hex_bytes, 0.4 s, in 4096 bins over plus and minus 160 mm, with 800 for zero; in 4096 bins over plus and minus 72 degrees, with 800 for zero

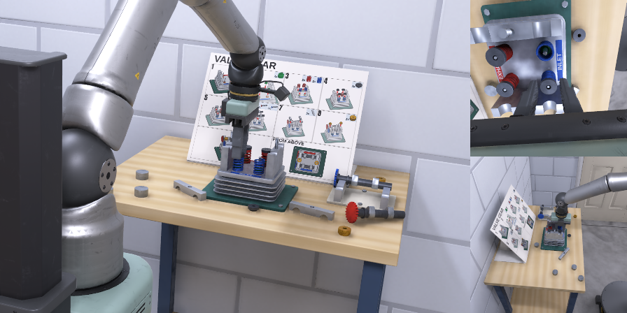R 43 437 1463, 0 100 0, -27 0 -96, 32. Camera 545, 2 29 96, 100 -8 0

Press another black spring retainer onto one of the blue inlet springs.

7FF80076B800800800B68
